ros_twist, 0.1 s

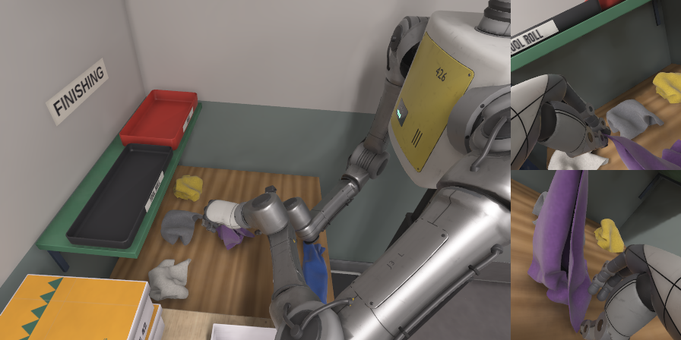R 468 -62 47, 16 -11 -98, 82 -54 20, 35, tips 14 25 134, 25 77 135, 7 77 135, -11 77 131. L 563 44 198, 21 -26 -94, -96 15 -25, 0, tips 18 -46 135, 27 -54 136, 6 -51 136, -11 -52 131. Base. Camera 437 574 885, 3 -75 -66, -100 -8 4

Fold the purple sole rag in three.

right_twist: {linear: {x: 0.000, y: 0.000, z: 0.000}, angular: {x: 0.00, y: 0.00, z: 0.00}}
right_gripper: {position: 0.035}
right_thumb: {thumb_x: 0.000, thumb_y: 0.000, thumb_z: 0.000}
right_index: {index_x: 0.000, index_y: 0.000, index_z: 0.000}
right_middle: {middle_x: 0.000, middle_y: 0.000, middle_z: 0.000}
right_ring: {ring_x: 0.000, ring_y: 0.000, ring_z: 0.000}
left_twist: {linear: {x: 0.000, y: 0.000, z: 0.000}, angular: {x: 0.00, y: 0.00, z: 0.00}}
left_gripper: {position: 0.000}
left_thumb: {thumb_x: 0.000, thumb_y: 0.000, thumb_z: 0.010}
left_index: {index_x: 0.000, index_y: 0.000, index_z: 0.000}
left_middle: {middle_x: 0.000, middle_y: 0.000, middle_z: 0.000}
left_ring: {ring_x: 0.000, ring_y: 0.000, ring_z: 0.000}
cmd_vel: {linear: {x: 0.000, y: 0.000}, angular: {z: 0.00}}
